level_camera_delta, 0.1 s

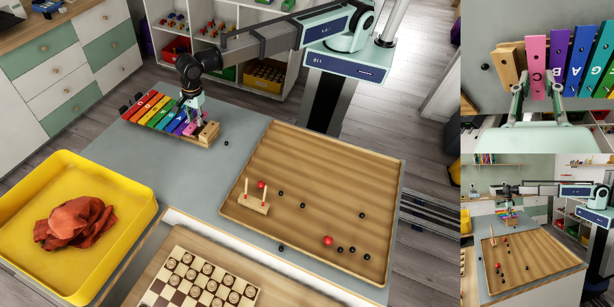R -133 741 797, 0 100 0, -88 0 47, 29. Camera 812, 0 76 65, 100 0 0

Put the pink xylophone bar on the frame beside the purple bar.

R500509500500500500471
